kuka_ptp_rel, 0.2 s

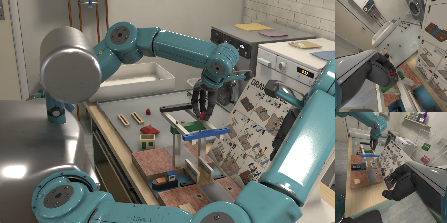R joints 124 55 -68 77 123 -96 -1, 508 -276 292, -27 27 -93, 71 71 0, 32, tips 15 23 124, 21 70 125, 4 70 125. L joints 144 4 -123 68 114 -112 139, 559 141 187, -1 0 -100, 5 -100 0, 12, tips 16 -33 124, 21 -60 125, 4 -60 125. Torso joints 179. Base. Camera 45 -857 673, 34 85 -39, 93 -37 1

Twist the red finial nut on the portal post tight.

R: PTP_REL {A1 -0.22, A2 -0.02, A3 -0.08, A4 -0.14, A5 -0.04, A6 0.09, A7 -0.22}
L: PTP_REL {A1 3.29, A2 5.65, A3 1.96, A4 12.83, A5 -7.42, A6 9.17, A7 -11.83}
L: GRIP(0.0)
L: SET_thumb({thumb_x 0.2, thumb_y -1.8, thumb_z -0.5})
L: SET_index({index_x -0.5, index_y 1.9, index_z -0.1})
SET_torso({t1 0.9})
